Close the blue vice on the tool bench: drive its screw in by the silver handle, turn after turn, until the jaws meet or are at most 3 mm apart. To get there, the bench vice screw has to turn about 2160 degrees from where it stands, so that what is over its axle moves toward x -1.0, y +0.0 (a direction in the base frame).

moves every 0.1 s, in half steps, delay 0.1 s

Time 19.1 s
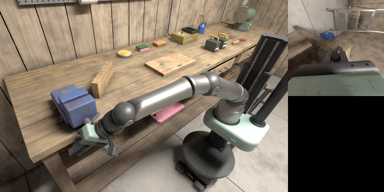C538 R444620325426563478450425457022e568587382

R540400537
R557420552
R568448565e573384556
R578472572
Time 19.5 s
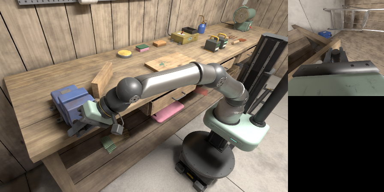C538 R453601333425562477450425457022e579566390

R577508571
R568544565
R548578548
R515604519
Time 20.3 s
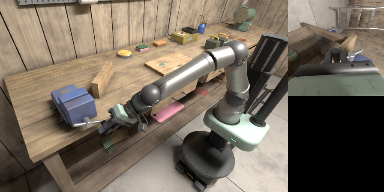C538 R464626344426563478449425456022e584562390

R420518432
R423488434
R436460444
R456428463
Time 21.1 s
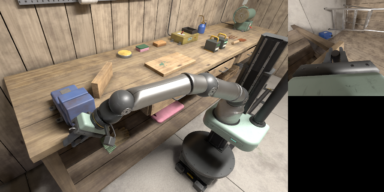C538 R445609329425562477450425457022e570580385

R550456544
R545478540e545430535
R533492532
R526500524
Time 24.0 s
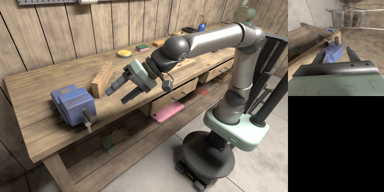C538 R481579347425563478450425457070e605545403

done
